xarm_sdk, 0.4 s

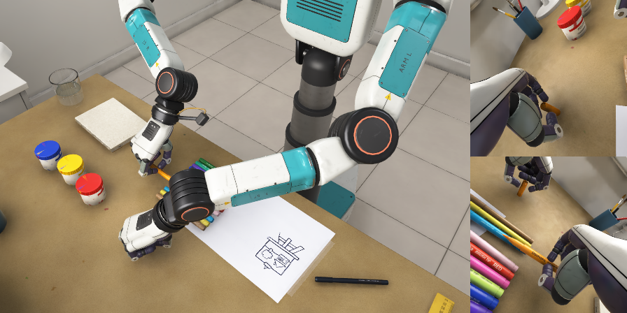R 473 -155 27, 0 0 -100, 100 -3 0, 0, tips 18 37 104, 20 56 103, 7 32 71, -8 29 64, -17 31 57. L 624 -20 18, 0 0 -100, -64 77 0, 7, tips 18 -29 104, 18 -66 105, 6 -36 87, -8 -32 78, -18 -32 70. Camera 838 385 739, -53 -43 -72, -64 77 1
right.set_servo_cartesian([473.2, -155.2, 26.6, -180.0, 0.2, 88.3])
right.set_gripper_position(0)
right.move_thumb(17.9, 37.5, 104.2)
right.move_index(19.6, 56.0, 103.0)
right.move_middle(6.7, 31.9, 70.5)
right.move_ring(-7.8, 28.5, 64.5)
right.move_little(-17.3, 31.2, 56.5)
left.set_servo_cartesian([623.7, -19.8, 18.2, 179.9, 0.2, -140.3])
left.set_gripper_position(65)
left.move_thumb(17.8, -29.0, 103.9)
left.move_index(18.3, -66.1, 104.9)
left.move_middle(6.1, -36.0, 87.0)
left.move_ring(-8.3, -31.8, 78.1)
left.move_little(-18.1, -31.9, 70.0)

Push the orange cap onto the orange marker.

right.set_servo_cartesian([473.2, -155.3, 26.6, -180.0, 0.2, 88.3])
right.move_thumb(20.5, 55.3, 90.2)
right.move_index(22.8, 39.2, 90.5)
right.move_middle(6.7, 31.9, 70.3)
right.move_ring(-7.9, 28.5, 63.7)
right.move_little(-16.9, 31.4, 56.9)
left.set_servo_cartesian([623.7, -20.0, 18.3, 179.8, 0.2, -140.3])
left.set_gripper_position(11)
left.move_thumb(17.8, -32.6, 103.7)
left.move_index(18.6, -59.5, 103.4)
left.move_middle(6.0, -36.1, 86.7)
left.move_ring(-8.2, -31.6, 77.3)
left.move_little(-17.9, -32.0, 70.2)
